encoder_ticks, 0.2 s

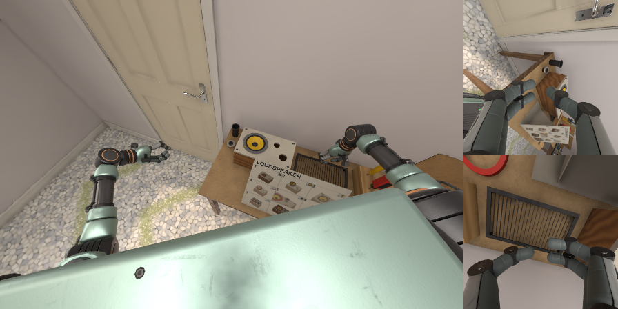R joints -8 56 82 56 -75 -82, 380 -576 973, 2 -4 -100, 26 97 -3, 18, tips 0 -18 129, 12 17 131, -12 16 131. L joints 12 19 81 66 -71 111, 576 208 1032, 41 -68 -61, 32 -52 79, 17, tips 0 17 145, 12 -16 147, -12 -17 147. Torso joints 924. Base. Camera 119 -16 1670, 50 -11 -86, -21 -98 0
1952,2690,2978,2682,1190,1118,18,0,-18,129,12,17,131,-12,16,131,2186,2265,2972,2804,1245,3316,17,0,17,145,12,-16,147,-12,-17,147,924,0,0,2048

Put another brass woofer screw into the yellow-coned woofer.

1901,2724,2898,2766,1268,1154,18,0,-18,129,12,17,131,-12,17,130,2186,2265,2972,2803,1245,3316,16,0,18,145,12,-16,147,-12,-16,147,924,0,0,2048
